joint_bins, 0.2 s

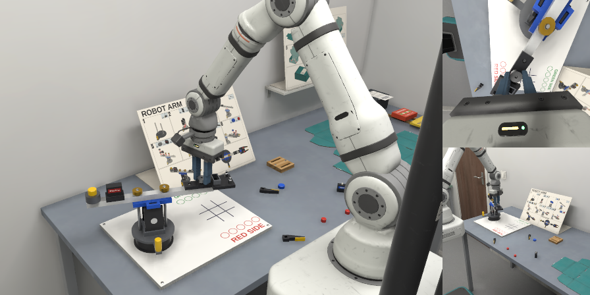R joints -8 30 114 0 36 -94, 541 67 199, 1 0 -100, 98 21 1, 25. Torso joints 582. Base. Camera -296 705 827, 68 -57 -45, -63 -77 2

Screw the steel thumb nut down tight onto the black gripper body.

128 128 127 127 129 213 0 128 128 128 128
